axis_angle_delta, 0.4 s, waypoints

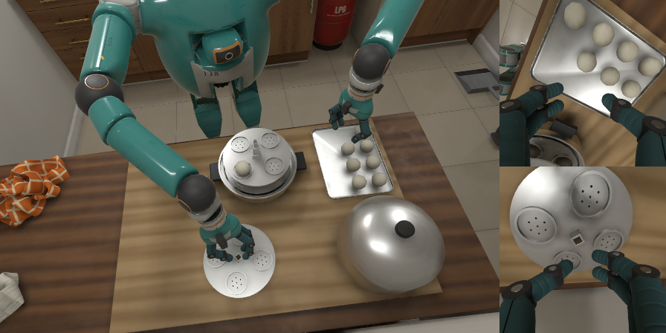R 697 -115 84, 31 14 -94, -3 99 14, 22, tips 0 -20 145, 12 19 147, -12 19 146. L 477 264 134, 1 0 -100, 95 31 1, 46, tips 0 32 146, 12 -31 147, -12 -31 146. Base. Camera 887 -83 805, -50 8 -86, 27 96 -7

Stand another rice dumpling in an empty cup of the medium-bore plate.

right position: 0.0 0.0 0.0; thumb: 0.0 0.0 0.0; index: 0.0 0.0 -0.1; middle: 0.0 0.0 0.0
left position: -0.1 2.9 -6.1; rotation: 0.09 0.01 1.00 2.2; gripper: 4.6; thumb: 0.0 0.0 0.0; index: 0.0 0.0 0.0; middle: 0.0 0.0 0.0
